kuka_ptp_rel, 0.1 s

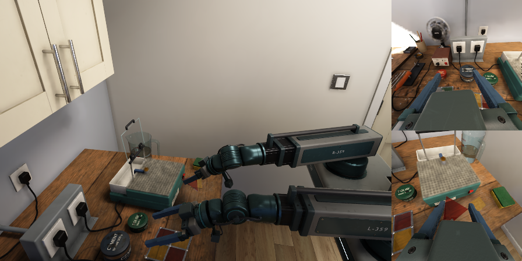R joints -20 29 32 -37 -63 59, 628 -92 134, 61 -35 -71, -50 -87 0, 59. L joints 4 3 14 -1 -25 2, 682 222 204, 91 8 -42, 9 -100 1, 80. Torso joints 674. Camera 496 663 778, 13 -86 -49, -99 -15 0

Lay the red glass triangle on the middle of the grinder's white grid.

R: PTP_REL {A1 1.34, A2 8.2, A3 8.2, A4 0.53, A5 0.85, A6 -1.19}
R: GRIP(50.5)
